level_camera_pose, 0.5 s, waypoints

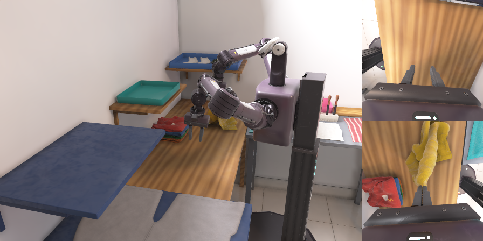R 188 625 1778, -9 100 3, 95 10 -30, 2. L 49 652 1329, -8 100 3, -95 -8 29, 40. Base. Camera 1624, -1 39 92, 100 3 0
R547656695491600503595510470002 L512663582492600503405492529040 B500500500

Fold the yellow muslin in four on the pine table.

R547657695491599503595510470000
